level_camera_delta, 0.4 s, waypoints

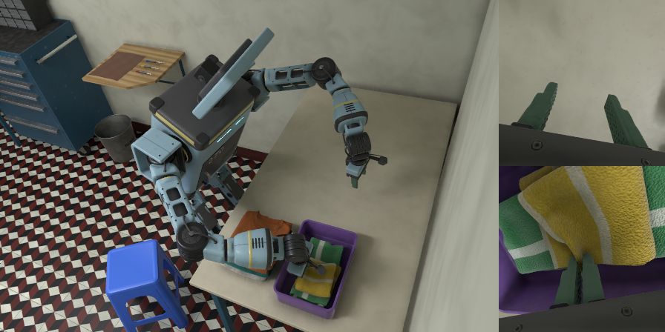R 23 1275 761, 14 96 26, -46 29 -84, 5. L 258 1200 1077, 8 99 13, -56 15 -82, 60. Base. Camera 2118, -10 70 70, 99 13 0

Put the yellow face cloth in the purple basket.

R508500501493507505499
